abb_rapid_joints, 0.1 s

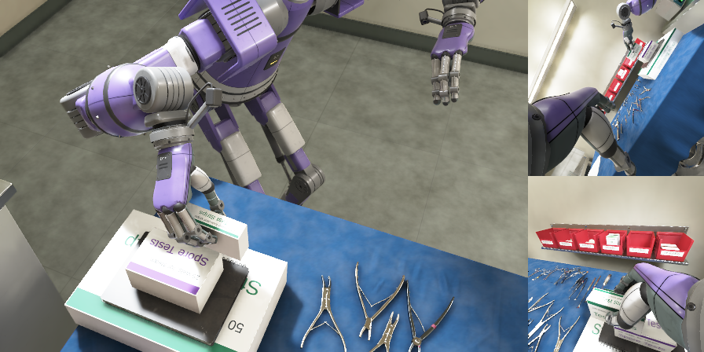R joints -11 77 77 114 64 -86 83, 440 -521 218, 51 23 -83, 41 -91 0, 25, tips 15 25 124, 20 66 125, 4 65 125, -12 65 122. L joints 123 59 -78 126 81 -35 -7, 497 40 192, 52 -30 -80, -16 89 -43, 96, tips 15 12 123, 21 -106 124, 4 -106 125, -13 -107 122. Torso joints 376. Camera 837 -784 870, -48 45 -75, 69 73 -1
T_ROB_R: MoveAbsJ [-11.5,77.2,77.0,113.8,64.4,-86.4,82.5], vmax, fine, tool0;
T_ROB_R: g_MoveTo 25.2;
T_ROB_R: Set_thumb [15.2,25.4,124.2];
T_ROB_R: Set_index [20.5,65.7,125.2];
T_ROB_R: Set_middle [4.2,65.5,125.3];
T_ROB_R: Set_ring [-12.3,64.6,122.0];
T_ROB_L: MoveAbsJ [122.8,59.5,-78.1,126.3,81.0,-34.6,-7.1], vmax, fine, tool0;
T_ROB_L: g_MoveTo 96.0;
T_ROB_L: Set_thumb [14.9,12.1,122.9];
T_ROB_L: Set_index [21.1,-105.7,124.2];
T_ROB_L: Set_middle [4.0,-106.2,125.3];
T_ROB_L: Set_ring [-12.6,-106.9,121.5];
Set_torso [376.1];

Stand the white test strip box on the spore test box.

T_ROB_R: MoveAbsJ [-13.6,73.0,82.1,109.8,65.7,-85.6,73.8], vmax, fine, tool0;
T_ROB_R: g_MoveTo 10.7;
T_ROB_R: Set_thumb [14.8,37.3,121.3];
T_ROB_R: Set_index [20.3,58.7,123.3];
T_ROB_R: Set_middle [4.3,63.3,124.6];
T_ROB_R: Set_ring [-12.0,62.9,121.5];
T_ROB_L: MoveAbsJ [123.0,59.5,-78.0,126.2,81.1,-34.7,-7.1], vmax, fine, tool0;
T_ROB_L: Set_thumb [14.8,12.0,122.9];
Set_torso [375.0];
